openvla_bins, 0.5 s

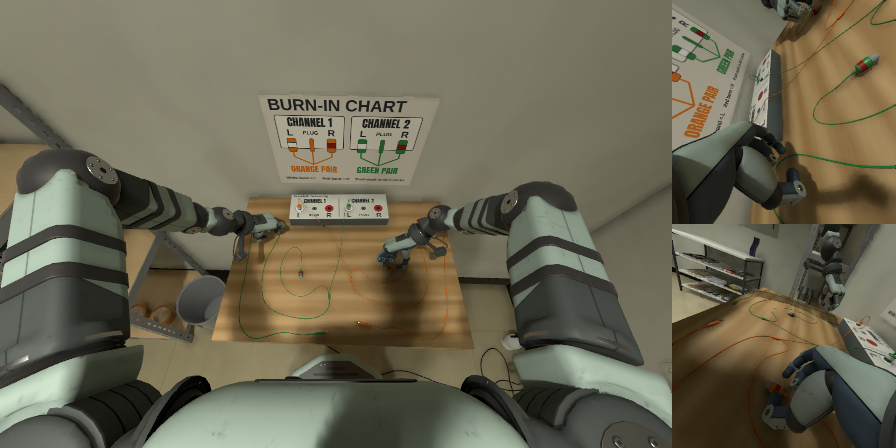R 161 129 755, -10 88 47, -98 -17 10, 13, tips 14 21 91, 14 57 92, 5 37 62, -9 34 56. L -202 34 792, -8 42 90, -84 46 -29, 13, tips 14 -21 91, 14 -58 92, 5 -36 62, -8 -34 56. Base. Head 0 57. Camera 724, 0 -54 -84

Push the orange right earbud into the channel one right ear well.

125 137 142 128 131 130 41 128 128 128 128 128 128 128 128 128 128 128 128 128 128 128 128 128 128 42 128 128 128 128 128 128 128 128 128 128 128 128 128 128 128 128 128
